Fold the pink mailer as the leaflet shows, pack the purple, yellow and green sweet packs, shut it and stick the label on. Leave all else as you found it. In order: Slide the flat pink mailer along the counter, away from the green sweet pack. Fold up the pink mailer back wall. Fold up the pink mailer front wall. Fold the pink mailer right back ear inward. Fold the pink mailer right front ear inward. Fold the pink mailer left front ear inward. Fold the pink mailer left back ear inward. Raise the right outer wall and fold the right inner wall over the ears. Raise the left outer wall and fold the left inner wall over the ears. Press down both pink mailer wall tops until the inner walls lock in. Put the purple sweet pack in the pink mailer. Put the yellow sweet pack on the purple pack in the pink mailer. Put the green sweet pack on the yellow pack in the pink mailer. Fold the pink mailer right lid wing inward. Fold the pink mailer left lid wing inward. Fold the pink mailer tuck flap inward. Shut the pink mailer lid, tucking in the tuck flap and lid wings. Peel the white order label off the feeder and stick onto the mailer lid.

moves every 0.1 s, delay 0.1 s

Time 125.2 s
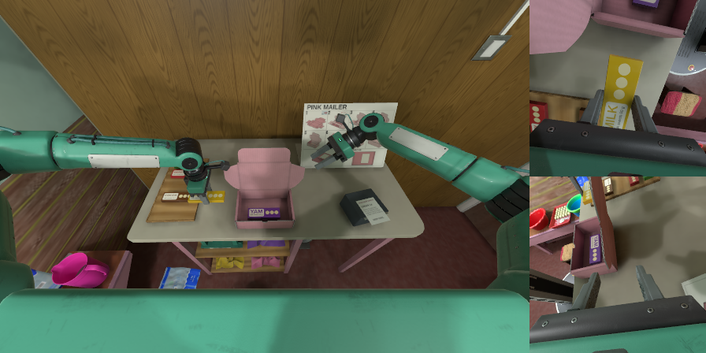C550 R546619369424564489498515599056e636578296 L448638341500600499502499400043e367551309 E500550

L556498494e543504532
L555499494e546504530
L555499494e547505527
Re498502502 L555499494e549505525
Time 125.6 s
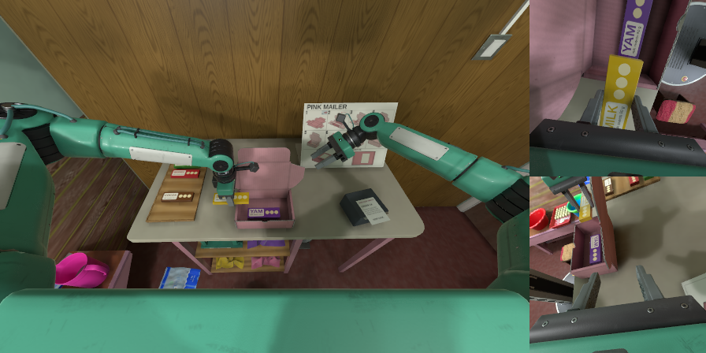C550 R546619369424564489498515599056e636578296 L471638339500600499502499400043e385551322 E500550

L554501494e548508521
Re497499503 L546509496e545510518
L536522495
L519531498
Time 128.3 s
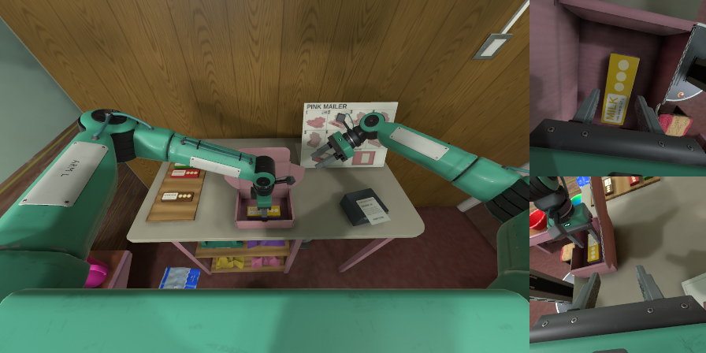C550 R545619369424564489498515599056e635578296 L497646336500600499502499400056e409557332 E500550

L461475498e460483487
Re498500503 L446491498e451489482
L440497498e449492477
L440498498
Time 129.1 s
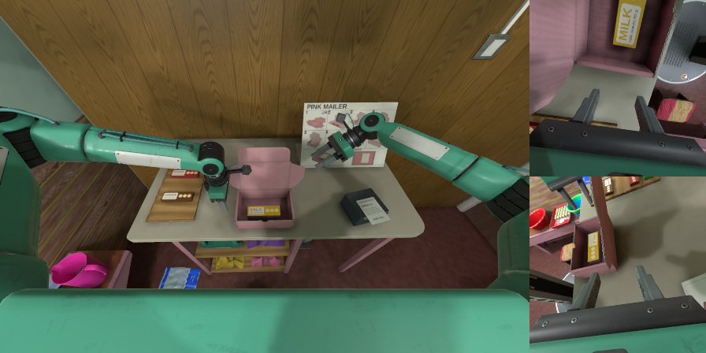C550 R546619369424564489498515599056e636578296 L456637336501600499502499400056e369550311 E500550

L448502521e472499473
L454503532500499501500e482501482
L462503542e494501494
L468504547500498501500e501503502
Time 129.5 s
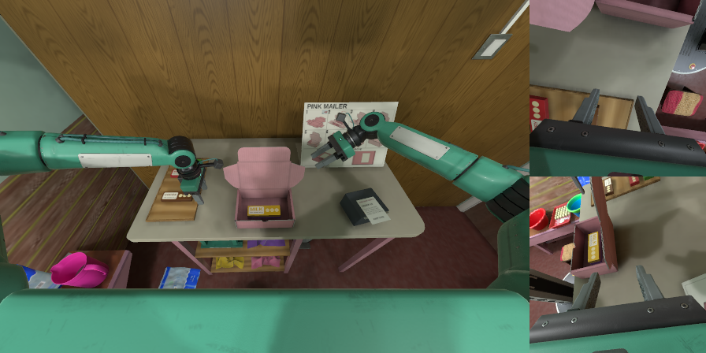C550 R546619370424564489498515599056e636578297 L438638345501600499503499400056e361550303 E500550

L470504549e505504506
L470504549e509506510
L471503549501498500500e512507513
L471503549e513506513
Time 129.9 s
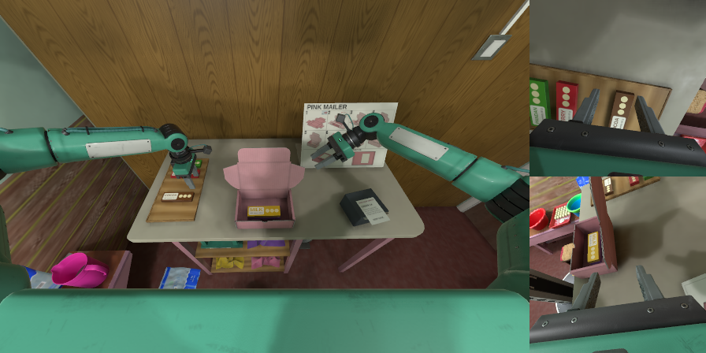C550 R546620369424564489498515599056e636578296 L425641365501600498504498400056e362552304 E500550

L471504548501498501500e518508518
L470504549e520510519
L471503549e525511522
L471504548500498500500
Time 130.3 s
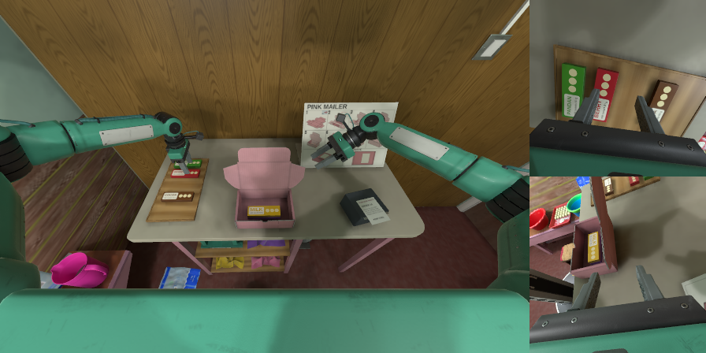C550 R546619369424564489498515599056e636578296 L413642386501600499507499400056e369555310 E500550

L471503548
L478503537
L489501518501499501500
hold
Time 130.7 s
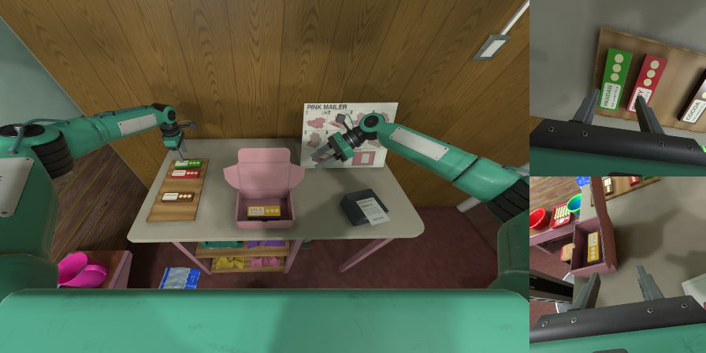C550 R546620369424564489498515599056e636578296 L402645405501600498509498400056e380561318 E500550

hold
hold
hold
hold
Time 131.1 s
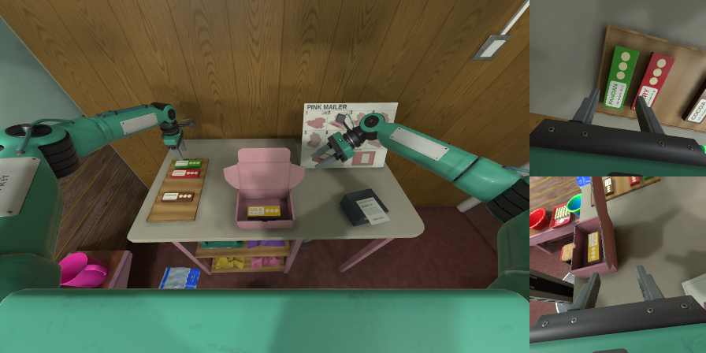C550 R546619369424564489498515599056e636578296 L401645406501600499509499400056e381562319 E500550

L502500499
hold
hold
hold
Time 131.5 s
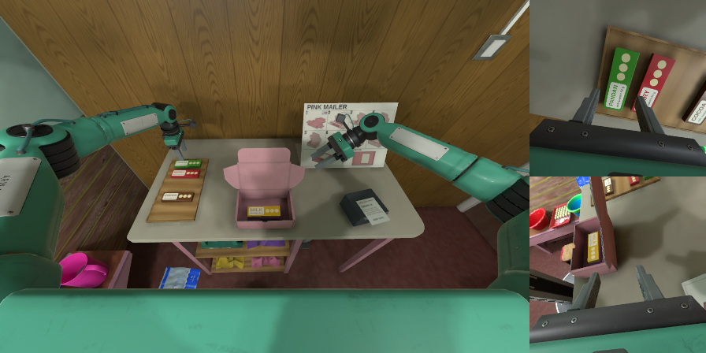C550 R546620369424564489498515599056e636578296 L402645406501600499509499400056e381562319 E500550

L503513498500503500500
L506526498500505500500
L506532497500505500500
L502528498e513515507
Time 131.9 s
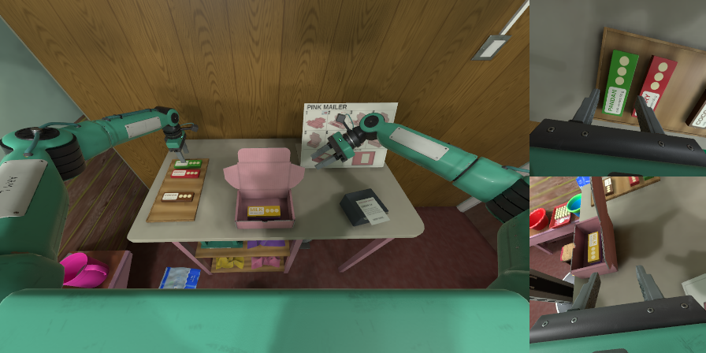C550 R546620369424564489498515599056e636578296 L403650406501600499506499400056e382565320 E500550

L501523498e512513506
L500517499
L500509498
hold
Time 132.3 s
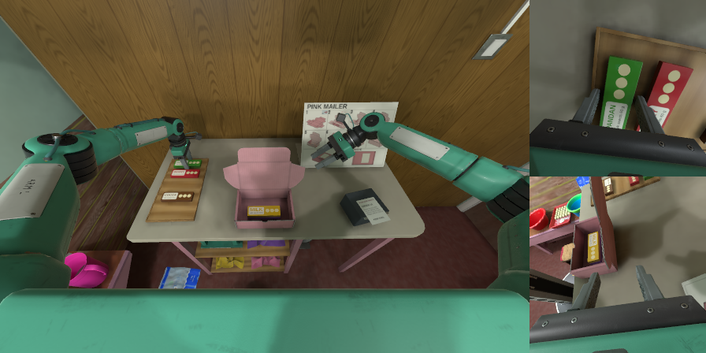C550 R546619369424564489498515599056e636578296 L404660406501600499504499400056e385569321 E500550

hold
hold
L500499498500501500497
L500496498
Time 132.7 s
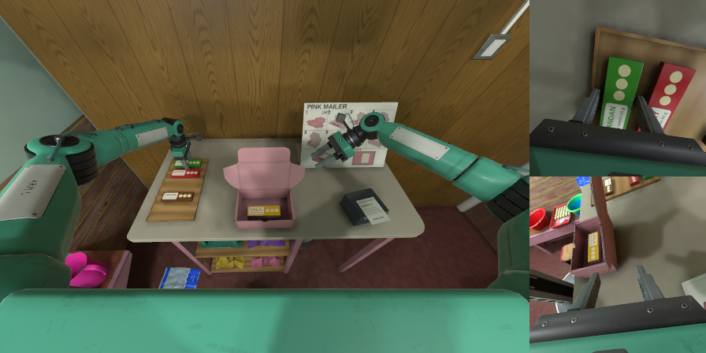C550 R546619369424564489498515599056e636578296 L404660406501600500503500400053e385570321 E500550

L500496498499500500497
hold
L500498499500500500497
hold
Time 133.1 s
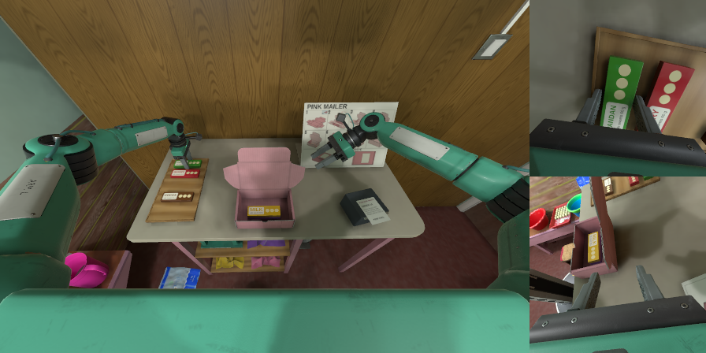C550 R546619369424564489498515599056e636578296 L404660406500600499503499400047e385569321 E500550

L500499499500500500497
hold
L500499498500500500497
hold
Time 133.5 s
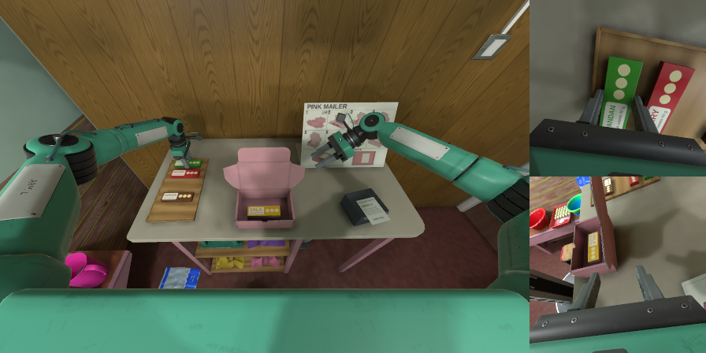C550 R546619369424564489498515599056e636578296 L404660406500600499503499400043e385569321 E500550

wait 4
L499498498
hold
hold
hold
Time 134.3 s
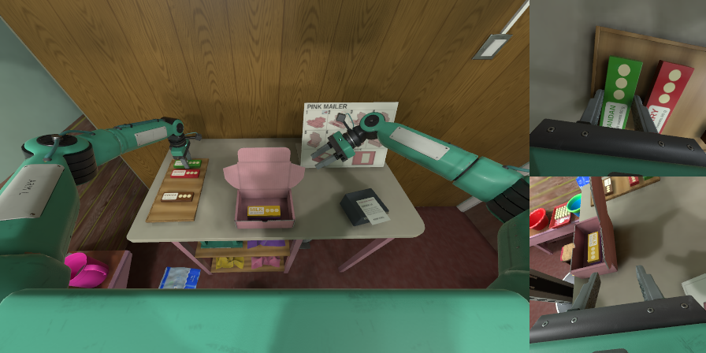C550 R546619369424564489498515599056e636578296 L404660405500600499503499400043e385569321 E500550

L500486499
L500472499
L500458498
L502453494e490476496
